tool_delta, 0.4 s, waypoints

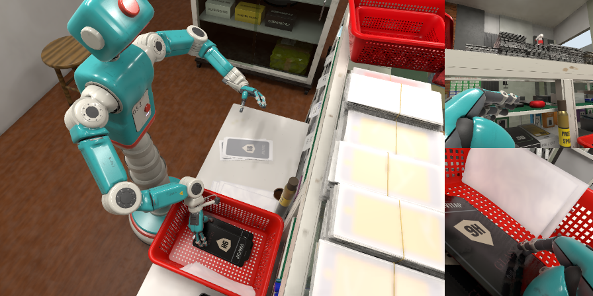R -49 857 281, 44 89 -11, -29 2 -96, 63, tips 10 -8 81, 16 70 82, 5 71 82, -7 26 44, -14 25 40. L 90 656 626, -5 31 -95, -79 58 23, 63, tips 10 8 81, 14 -69 82, 3 -70 83, -8 -70 80, -19 -69 68. Camera 876, 0 82 58, 100 0 0

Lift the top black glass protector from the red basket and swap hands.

R500500501500500500489t500509501i500492501m499493501r500500501l500500500 L500500500t500500500r500500500
